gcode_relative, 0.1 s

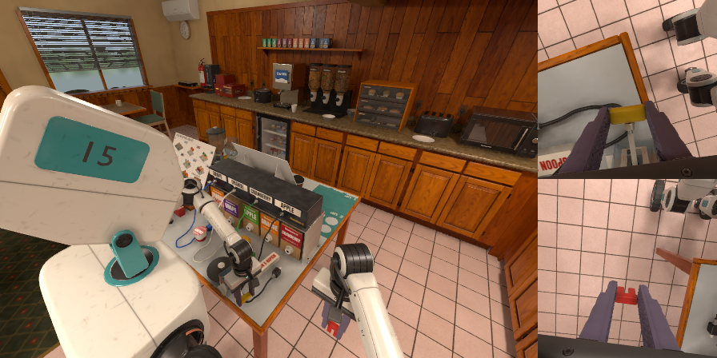R 345 -356 277, 0 0 -100, 1 100 0, 29. L 344 -30 66, 1 0 -100, -99 16 -1, 49. Base. Camera 10 -413 900, 66 54 -52, 63 -77 1

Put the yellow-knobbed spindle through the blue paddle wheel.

T1 G91 G1 X0.0 Y0.0 Z0.0 A0.0 B0.0 C0.0 S0.1
T2 G91 G1 X0.0 Y0.0 Z0.0 A0.0 B0.0 C0.0 S39.1
